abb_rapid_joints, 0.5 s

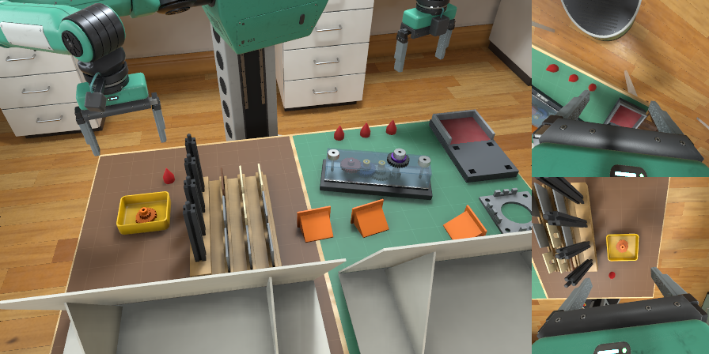R joints 120 82 -108 114 -82 98 42, 465 -468 180, 1 0 -100, -17 -98 0, 110. L joints 91 54 -80 126 97 -98 73, 451 217 153, 0 0 -100, 0 100 0, 110. Torso joints 521. Camera 1158 -494 673, -67 29 -68, 43 90 -5
T_ROB_R: MoveAbsJ [119.7,81.9,-108.4,113.7,-82.0,97.9,41.7], vmax, fine, tool0;
T_ROB_R: g_MoveTo 110.0;
T_ROB_L: MoveAbsJ [91.1,53.8,-80.4,126.3,96.7,-98.0,73.0], vmax, fine, tool0;
T_ROB_L: g_MoveTo 110.0;
Set_torso [521.0];

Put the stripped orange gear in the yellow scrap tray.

T_ROB_R: MoveAbsJ [122.0,86.8,-106.7,125.5,-79.6,101.2,49.4], vmax, fine, tool0;
T_ROB_L: MoveAbsJ [91.0,53.8,-80.5,126.2,96.7,-98.0,72.9], vmax, fine, tool0;
